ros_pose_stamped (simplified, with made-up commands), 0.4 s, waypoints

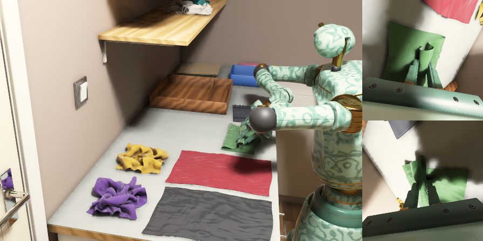R 458 -74 28, 70 8 -71, -72 6 -69, 20. L 469 74 26, 67 -5 -74, 73 -6 68, 20. Base. Camera 466 1579 740, 16 -91 -39, -98 -19 3
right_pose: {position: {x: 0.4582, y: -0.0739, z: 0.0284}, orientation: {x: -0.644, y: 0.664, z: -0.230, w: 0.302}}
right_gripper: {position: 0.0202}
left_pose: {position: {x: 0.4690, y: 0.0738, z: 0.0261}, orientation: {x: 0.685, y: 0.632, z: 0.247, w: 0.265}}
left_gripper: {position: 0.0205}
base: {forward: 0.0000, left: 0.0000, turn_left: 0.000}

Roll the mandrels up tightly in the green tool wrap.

right_pose: {position: {x: 0.4805, y: -0.0737, z: 0.0304}, orientation: {x: -0.638, y: 0.666, z: -0.233, w: 0.307}}
right_gripper: {position: 0.0131}
left_pose: {position: {x: 0.4851, y: 0.0749, z: 0.0241}, orientation: {x: 0.692, y: 0.625, z: 0.249, w: 0.263}}
left_gripper: {position: 0.0130}
base: {forward: 0.0000, left: -0.0004, turn_left: -0.001}
